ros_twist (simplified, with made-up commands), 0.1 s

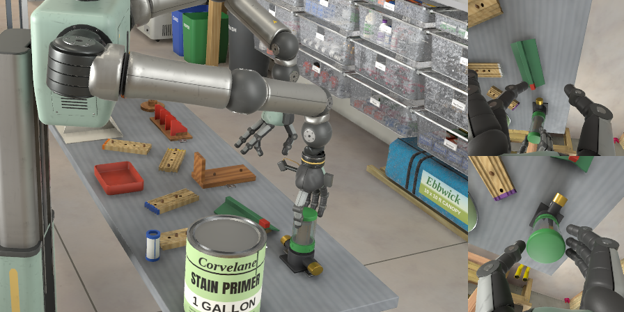R 612 9 1010, -1 0 -100, 51 86 0, 67, tips 0 -44 145, 23 41 147, 0 41 147, -23 42 147. L 536 267 1076, -7 -2 -100, 93 37 -7, 60, tips 0 40 145, 23 -103 129, 0 -38 147, -23 -103 129. Base. Camera 347 -1634 1901, 4 91 -41, 100 -1 6

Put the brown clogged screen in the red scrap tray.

right_twist: {linear: {x: -0.004, y: -0.002, z: 0.001}, angular: {x: 0.01, y: -0.01, z: -2.10}}
right_gripper: {position: 0.067}
right_thumb: {thumb_x: 0.000, thumb_y: 0.000, thumb_z: 0.000}
right_index: {index_x: 0.000, index_y: 0.000, index_z: 0.000}
right_middle: {middle_x: 0.000, middle_y: 0.000, middle_z: 0.000}
right_ring: {ring_x: 0.000, ring_y: 0.000, ring_z: 0.000}
left_twist: {linear: {x: 0.000, y: 0.000, z: 0.000}, angular: {x: 0.00, y: 0.00, z: 0.00}}
left_gripper: {position: 0.060}
left_thumb: {thumb_x: 0.000, thumb_y: 0.000, thumb_z: 0.000}
left_index: {index_x: 0.000, index_y: 0.000, index_z: 0.000}
left_middle: {middle_x: 0.000, middle_y: 0.000, middle_z: 0.000}
left_ring: {ring_x: 0.000, ring_y: 0.000, ring_z: 0.000}
cmd_vel: {linear: {x: 0.000, y: 0.000}, angular: {z: 0.00}}
